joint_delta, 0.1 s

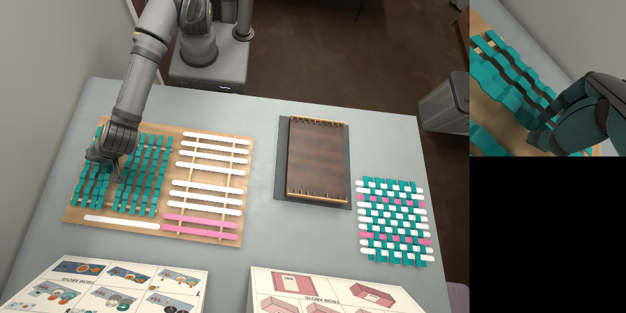R joints -4 39 -19 77 -28 63 94, 546 -177 58, 0 0 -100, -4 -100 0, 5, tips 13 27 105, 13 52 105, 5 37 61. Torso joints 477. Base. Camera 708 170 690, -33 1 -94, -10 99 5

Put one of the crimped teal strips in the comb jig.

R487464504527489492481496t500502499i500497500m500500500 B500500500
